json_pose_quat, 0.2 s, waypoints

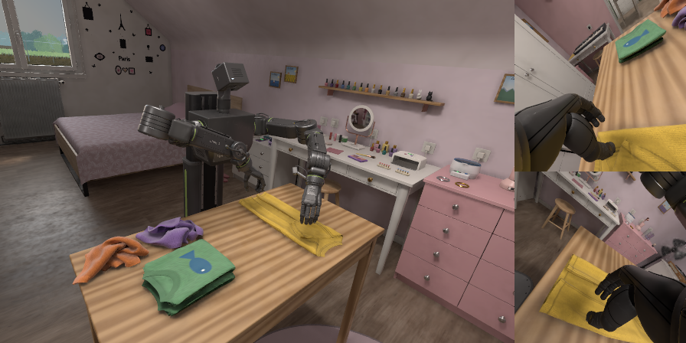R 357 -60 895, -1 -3 -100, 31 95 -3, 28, tips 13 19 104, 17 60 105, 3 60 105, -11 60 102, -23 61 92. L 632 -60 900, 0 0 -100, -53 85 0, 34, tips 12 -16 104, 18 -62 105, 3 -63 105, -10 -63 102, -23 -64 92. Base. Camera 1100 -755 1387, -67 64 -37, 67 74 8
{"right": {"position": [0.357, -0.060, 0.895], "rotation": [0.003, -0.157, -0.988, 0.017], "gripper": 0.028, "thumb": [0.013, 0.019, 0.104], "index": [0.017, 0.060, 0.105], "middle": [0.003, 0.060, 0.105], "ring": [-0.011, 0.060, 0.102], "little": [-0.023, 0.061, 0.092]}, "left": {"position": [0.632, -0.060, 0.900], "rotation": [0.001, -0.276, 0.961, 0.001], "gripper": 0.034, "thumb": [0.012, -0.016, 0.104], "index": [0.018, -0.062, 0.105], "middle": [0.003, -0.063, 0.105], "ring": [-0.010, -0.063, 0.102], "little": [-0.023, -0.064, 0.092]}, "base": [0.000, 0.000, 0.000]}

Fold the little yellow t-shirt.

{"right": {"position": [0.382, -0.077, 0.910], "rotation": [0.001, -0.229, -0.973, 0.013], "thumb": [0.012, 0.019, 0.104], "index": [0.018, 0.060, 0.106], "ring": [-0.011, 0.061, 0.102]}, "left": {"position": [0.635, -0.037, 0.913], "rotation": [0.001, -0.298, 0.955, 0.001], "gripper": 0.035, "thumb": [0.012, -0.015, 0.104], "index": [0.017, -0.062, 0.105]}}
